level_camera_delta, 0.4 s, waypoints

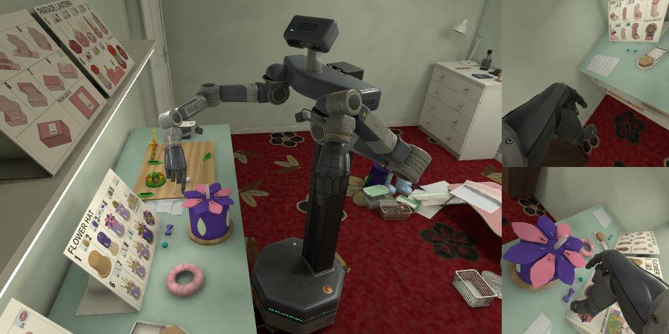R -262 704 1027, -7 100 -2, 32 0 -95, 49, tips 15 4 124, 15 92 125, 6 44 74, -9 40 66, -21 39 60. L 186 512 696, -1 100 0, 31 0 95, 26, tips 15 -18 125, 15 -75 126, 6 -44 74, -10 -40 66, -22 -39 60. Base. Camera 1730, 0 53 85, 100 0 0

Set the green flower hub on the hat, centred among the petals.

R433523601500543497482t500509500i500489500m500500499r500500500l500500500 L500499501500500500501t500500500i500500500m500500499r500500500l500500500
